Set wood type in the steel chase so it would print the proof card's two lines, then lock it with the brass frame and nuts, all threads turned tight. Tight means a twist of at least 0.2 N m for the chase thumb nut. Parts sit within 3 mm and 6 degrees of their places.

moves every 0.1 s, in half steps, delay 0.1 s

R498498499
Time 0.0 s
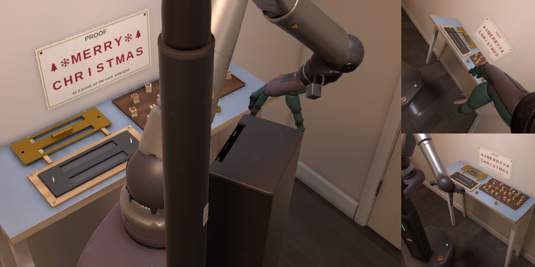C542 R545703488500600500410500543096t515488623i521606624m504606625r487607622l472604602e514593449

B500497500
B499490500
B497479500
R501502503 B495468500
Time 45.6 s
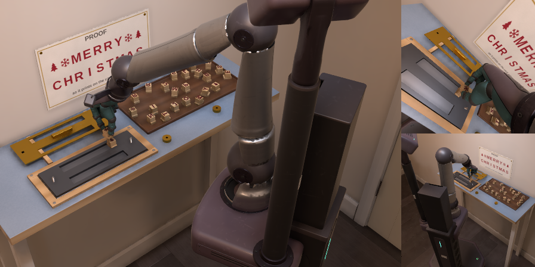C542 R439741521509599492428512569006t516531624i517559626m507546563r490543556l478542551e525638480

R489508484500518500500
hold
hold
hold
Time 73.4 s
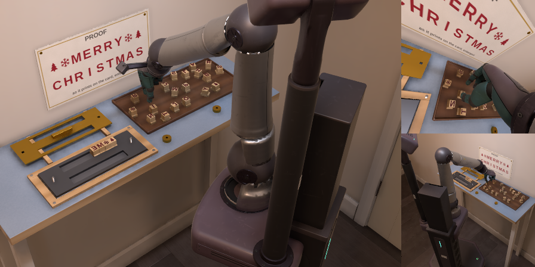C542 R466739561499600501465499594013t516527624i515566626m507543573r490541566l479540559e524638479

R590498622501524498500
R592498623500524500500
R591500625500524500500
R591500625500524500500
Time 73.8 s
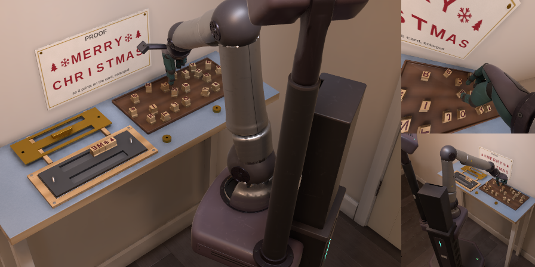C542 R481739582500600501479499598013t516527624i515566626m507543574r490541566l479540559e517639487

R590504622500524500500
R590508619500524500500
R586518614500522500500
R576524604501520498500
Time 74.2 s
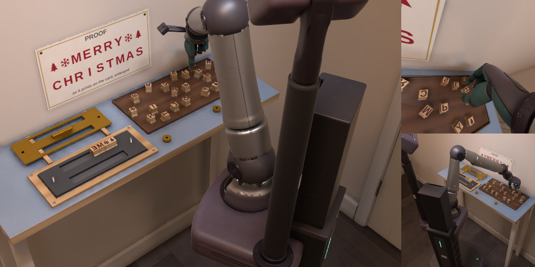C542 R496740604500600500493500600013t516527624i515566626m507543574r490541566l479540559e513643501

R557524574500516500500
R536516544
R517508518
R507502507503502499500
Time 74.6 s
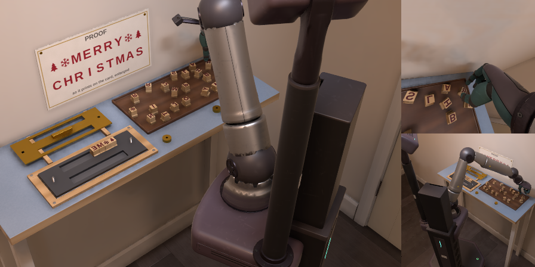C542 R507744619500600499503501600013t516527624i515566626m507543574r490541566l479540559e511648514

hold
R501498498
hold
hold
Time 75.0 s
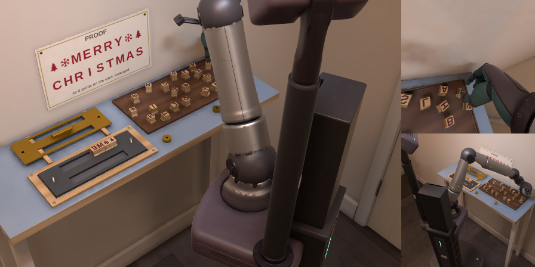C542 R508744620500600500504500600013t516527624i515566626m507543574r490541566l479540559e511649515

hold
R499498497
R499496494
hold
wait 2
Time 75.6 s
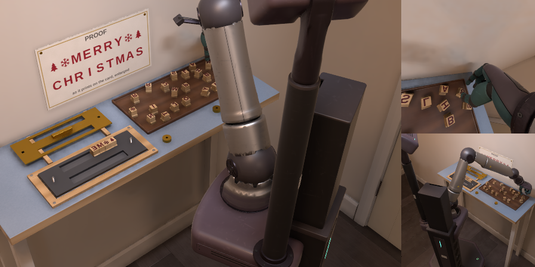C542 R507744619500600500504500600013t516527624i515566626m507543574r490541566l479540559e511649514

hold
R507510497500502500500
R510522495499504502500
R509534494
R505534496
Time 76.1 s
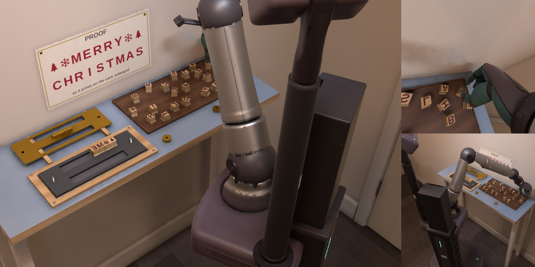C542 R508745619500600500505500600013t516527624i515566626m507543574r490541566l479540559e511649515

R501528498
R501518498t500505500i501494500
hold
Ri501493500
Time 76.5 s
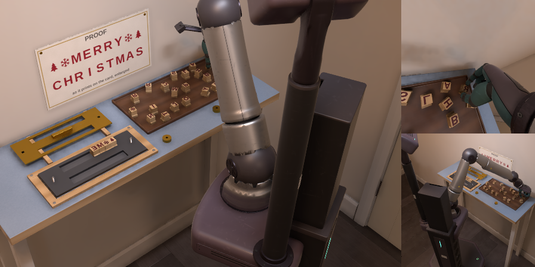C542 R508750619499600500506500600012t516528624i515565626m507543574r490541566l479540559e510650517

Rt499504500
Rt500505499i501494498
Rt501511497i502489496m500500497r500500497l500500498
Rt502516495i503484494
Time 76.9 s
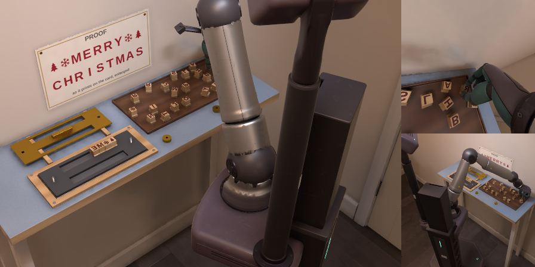C542 R508751619499600500506500600006t515531625i516560626m507544574r490541566l479540559e510650517

Ri502485494m500500497r500500497l501500497
Rt502516495i502483494m500500497r500500497
Rm500500497l501501498
Rm500500497r500500497l500500498
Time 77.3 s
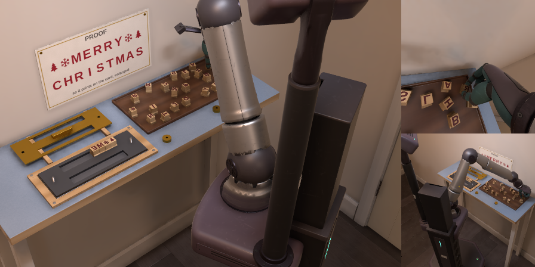C542 R508751619499600500506500600005t515532624i516559625m507544570r490541562l479540556e510650517

R501492498
R501484498i502484494m500500497r500500497l500500498
R499464497
R497446491500498500500
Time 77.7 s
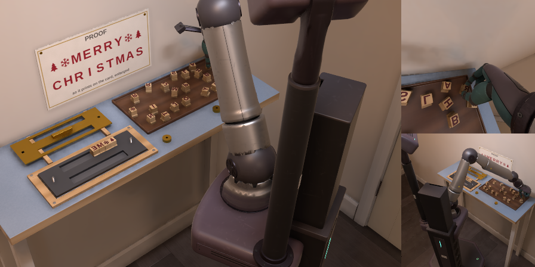C542 R508750619499600500506500600005t515532624i516559626m507544567r490540559l479540554e510650517

R479436470498494499500m500500497r499501498l500501498
R459438442498488499500
R434456410497482501500
R418474388497478501500m500501499r500502499l500501499
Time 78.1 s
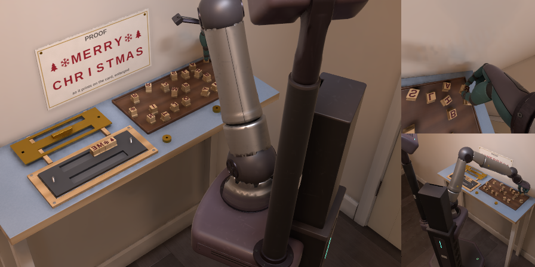C542 R505741615500600499503501600005t515532624i516559626m507544564r490541557l479541551e511646510

R407490374496476500500
R403498369496474500500
R403500369494474498500
R403500369494474498500
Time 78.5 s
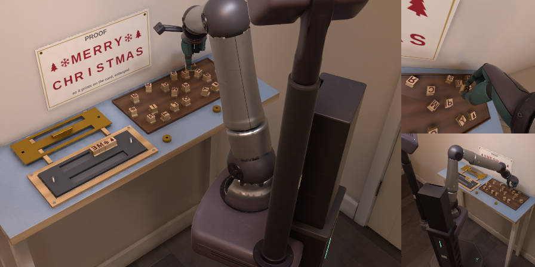C542 R490738594500600498489502599006t515532624i516559626m507545563r490543556l478542551e514641494

R403498369494474498500
R403498369496474500500
R403498369496474500500
R403498369496474500500
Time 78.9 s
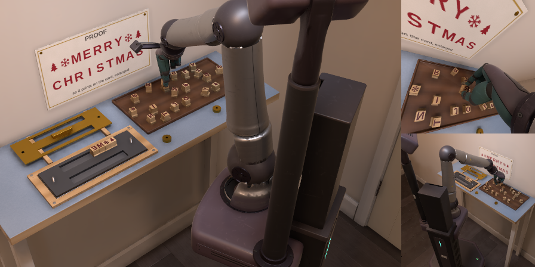C542 R473737572502600495474505596006t515532624i516559626m507545563r490543556l478542550e520638483

R403500369496474500500
R403498369496472500500
R403500369494472498500
R403500369494474498500
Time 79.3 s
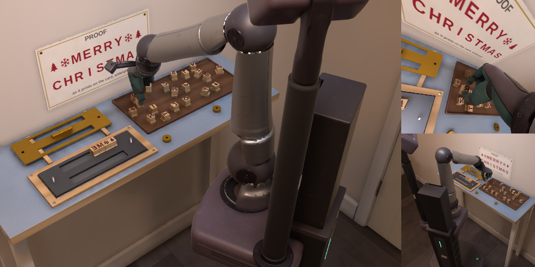C542 R456737549503600494459507591006t515532624i516559626m507545563r490543556l478542550e525637478

R402502371494474498500
R404506372496474500500
R410516378496476500500
R418524390496478500500
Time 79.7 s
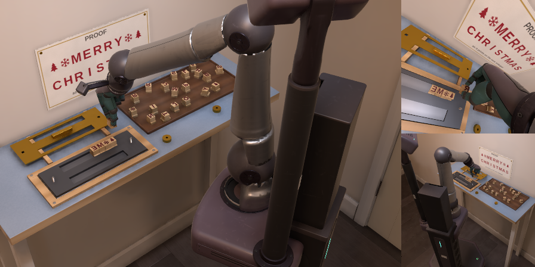C542 R439738526506599491445511583006t515532624i516559626m507545563r490543556l478542550e523638478

R440524419497484498500
R463518450498490499500
R485508476
R495502492499498502500
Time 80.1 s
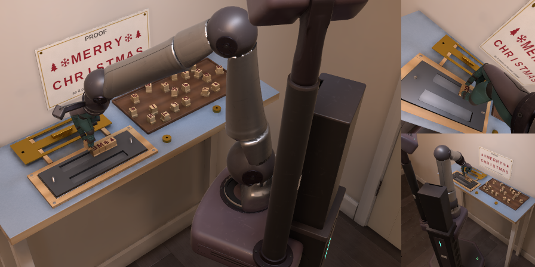C542 R428742510508599491437513577006t515532624i516559626m507545563r490543556l478542550e515639477

hold
hold
hold
hold
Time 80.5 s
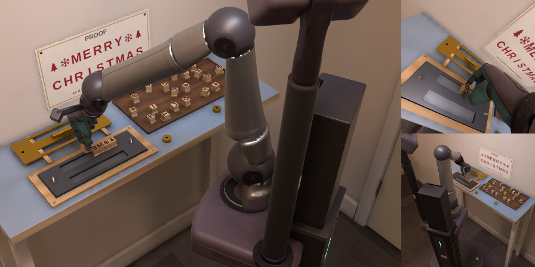C542 R427742509508599490436512576006t515532624i516559626m507545563r490543556l478542550e514639477

hold
R505498503
hold
R505500503
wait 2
R502498501
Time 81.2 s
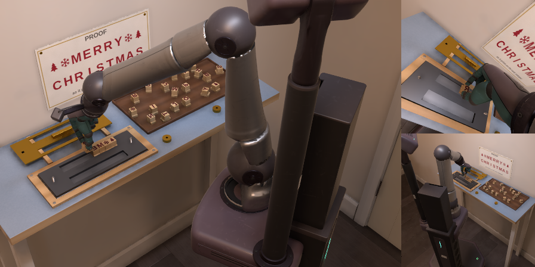C542 R427742510508599490436512576006t515532624i516559626m507545563r490543556l478542550e515639477

R502500501
R502508501500502500500
R502518501499504502500
R503526502
R505526503
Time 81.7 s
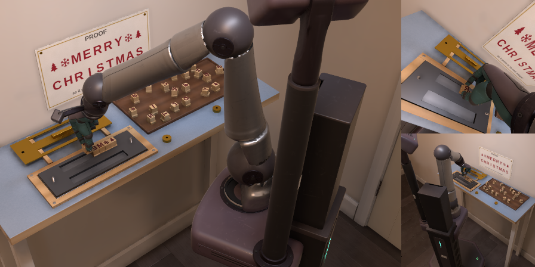C542 R427744510507599490437512577006t515532624i516559626m507545563r490543556l478542550e514639477

R505522503
R505516503
R502510504502500501500
R501504503505500503500
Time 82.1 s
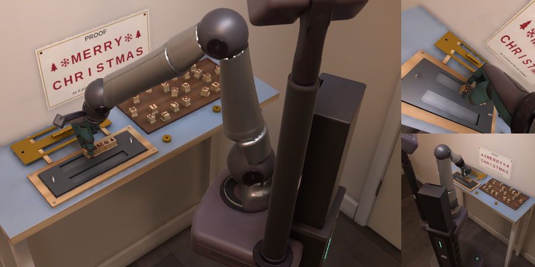C542 R427748510507599490437512577006t515532624i516559626m507545563r490543556l478542550e511640477

R502504501510500506500
R507504497514500511500
R507506497514500511500
R507506497511500509500
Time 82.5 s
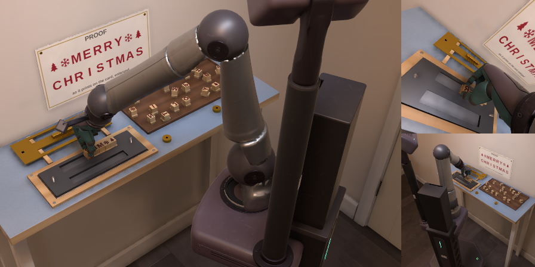C542 R427749510503600496437505578006t515531625i516559625m507545563r490543556l478542550e511640475

R504504498506500506500
hold
Rt503517494i503485495
hold
